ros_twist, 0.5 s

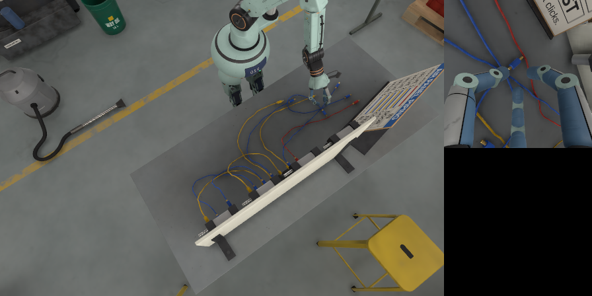R 486 117 915, 62 -4 -79, 34 -89 31, 30, tips 0 -23 147, 20 11 147, -20 11 147. Base. Camera 835 -601 2083, -35 14 -93, 55 83 -8

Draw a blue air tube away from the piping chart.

twist: {linear: {x: 0.044, y: -0.002, z: -0.026}, angular: {x: 0.00, y: -0.03, z: -0.04}}
gripper: {position: 0.022}
thumb: {thumb_x: 0.000, thumb_y: 0.006, thumb_z: 0.000}
index: {index_x: -0.004, index_y: -0.002, index_z: 0.000}
middle: {middle_x: 0.006, middle_y: -0.002, middle_z: 0.000}
cmd_vel: {linear: {x: 0.000, y: 0.000}, angular: {z: 0.000}}
